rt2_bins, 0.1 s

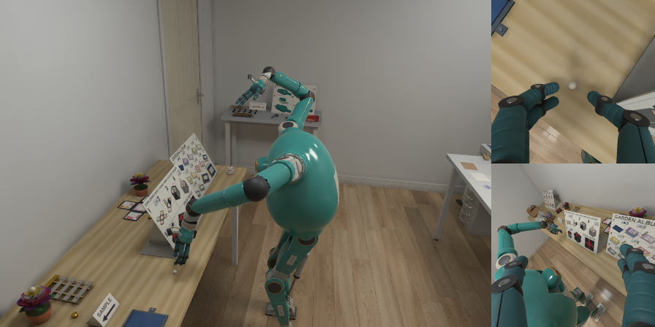R 274 -234 551, 42 76 -50, 66 -64 -40, 126, tips 0 -75 146, 12 74 147, -12 74 147. L 450 514 75, 30 21 -93, 49 -87 -3, 40, tips 0 29 145, 12 -28 146, -12 -28 146. Base. Camera 13 1681 1068, 12 -90 -42, -99 -14 1

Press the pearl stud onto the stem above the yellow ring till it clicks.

0 128 128 128 128 128 128 0 128 128 128 128 128 128 128 128 128 128 128 127 128 128 128 175 128 128 128 128 128 128 128 128 128 128 128 128
